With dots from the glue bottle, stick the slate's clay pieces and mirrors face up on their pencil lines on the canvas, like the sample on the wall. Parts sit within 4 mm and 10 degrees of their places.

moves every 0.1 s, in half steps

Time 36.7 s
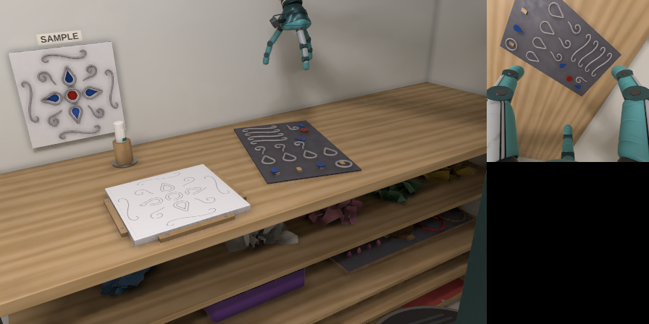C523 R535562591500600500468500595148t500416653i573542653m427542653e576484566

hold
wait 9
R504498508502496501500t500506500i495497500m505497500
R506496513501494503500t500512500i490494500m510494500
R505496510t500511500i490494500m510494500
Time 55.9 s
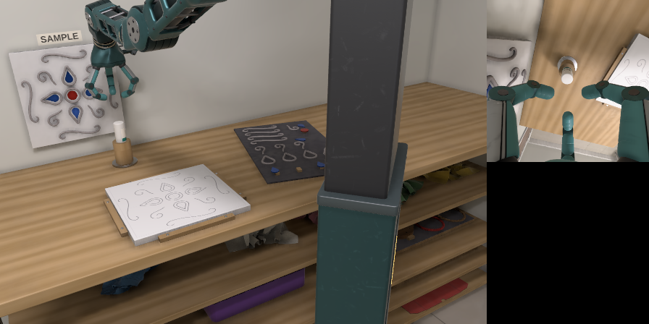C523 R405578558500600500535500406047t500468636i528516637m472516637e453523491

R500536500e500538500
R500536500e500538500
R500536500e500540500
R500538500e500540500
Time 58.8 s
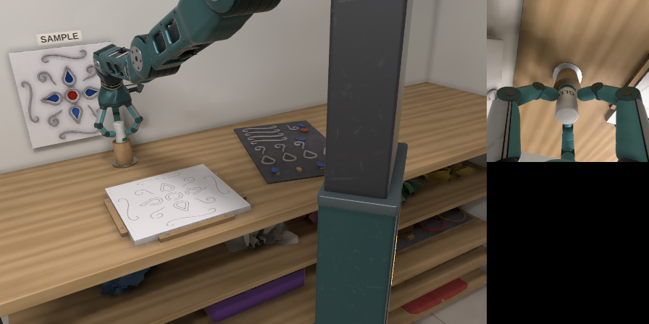C523 R405604559500600500535500406032t500476636i521512637m479512637e453536492

Rt500503500i495497500m505497500
Rt500503500i496497500m504497500
Rt500501500i495497500m501500500
Rt500500499i498499498m502499498
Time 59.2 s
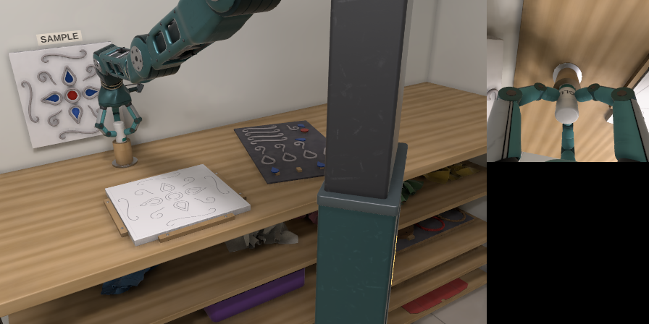C523 R405604559500600500535500406027t500477637i517510638m481511637e453536492

Rt500502498i495497496m506497496
Rt500503498
hold
hold
R500496500
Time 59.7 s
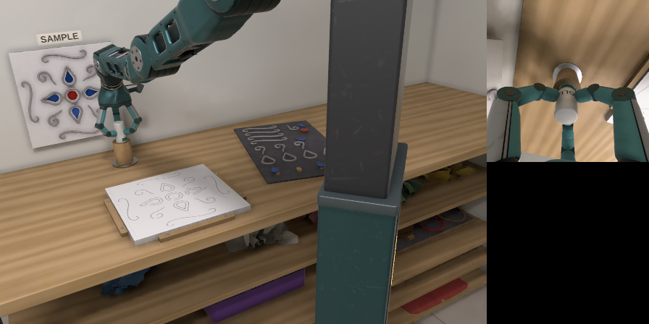C523 R405605559500600500535500406026t500477636i517510636m482510636e453536492

R500482500e499476504
R500466500t500503498e497456503
R500452500e499450502
R501446498e500458500
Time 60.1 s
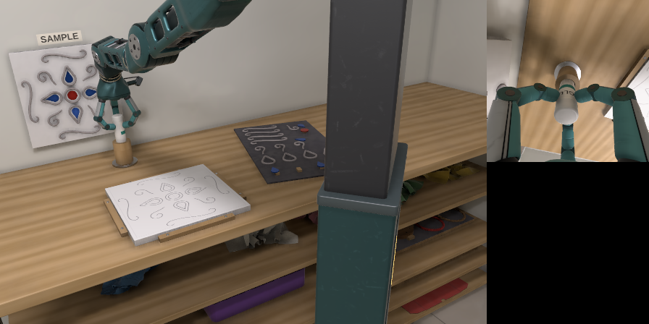C523 R405598559500600500534500406025t500477636i517510636m482510636e453529492

R500444500e501460498
R500452500i495497497m505496497e500460500
R501460498t500504498i494496496m506496496e499458502
R500474500i493496496m507495496e499454504
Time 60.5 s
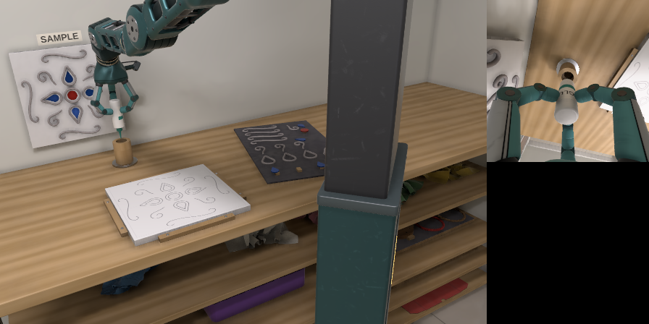C523 R405587559500600500535500406025t500477636i517510636m483510636e453520492

R500490500m507495496
Ri494496496m507495496
Ri494496496m506495496
Ri494496496m506495496
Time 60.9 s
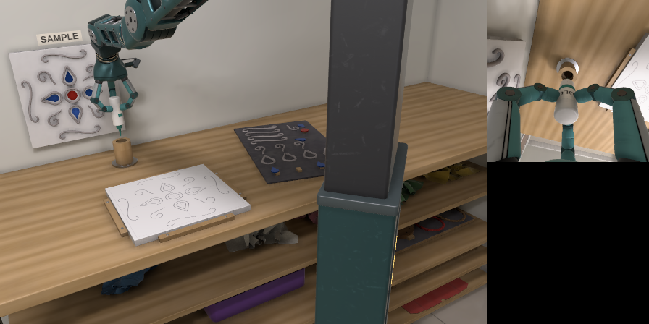C523 R405586559500600500534500406025t500477636i517510636m483510636e453517492

hold
R501498498
R504498495
R507500490
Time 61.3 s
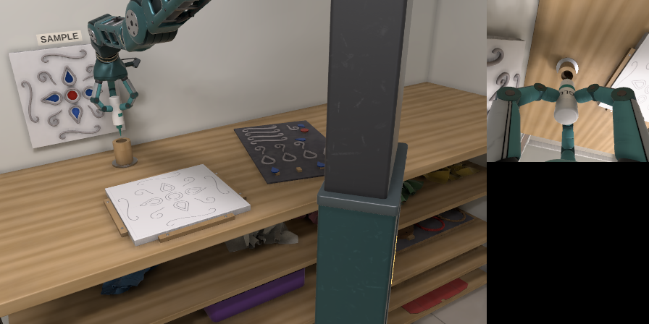C523 R406586558500600500535500406025t500477636i517510636m483510636e453519491

R516500484498504499500i494495496m506495496
R526502473500506500500i494495496m506495496
R539504456500510500500i494495496m506495496
R553508439500512500500i494495496m506495496
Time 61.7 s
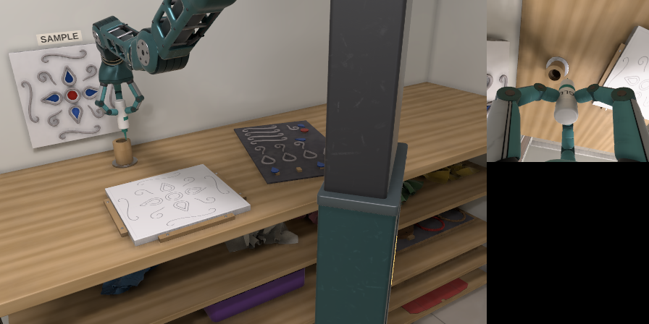C523 R412587551500600500529500404025t500477636i517510636m483510636e458532484

R566512425500514500500i494495496m506495496
R577522411498518499500i494495496m506495496
R580530408499520497500i494495496m506495496
R576534413499518497500i494495496m506495496
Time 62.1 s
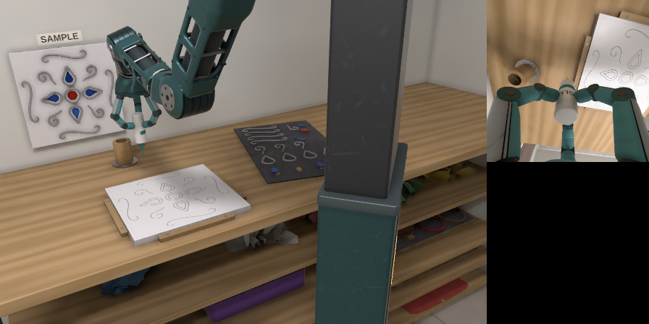C523 R429592532500600500516500401025t500477636i517510636m483510636e471551468

R563534428498516499500i494495496m506494496
R549536444498512499500i494495496m506494496
R529532467499508497500i494495496m506494496
R513526485i494495496m506494496
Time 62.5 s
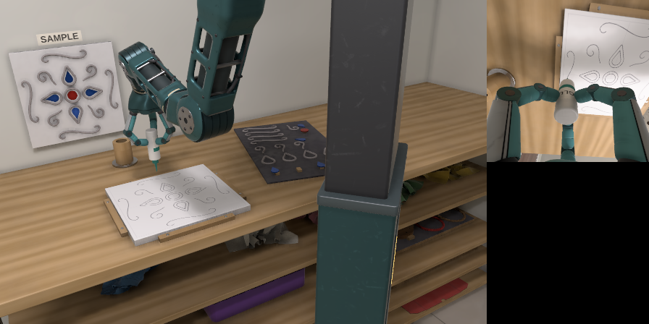C523 R438599521500600500508500400025t500477636i517510636m483510636e481559456

R504514495i494495496m506494496
Ri494495496m506494496
Ri494495496m506494496
Ri494495496m506494496
R500500500i495495496m506494496
R502504501t500505498i495495496m506494496
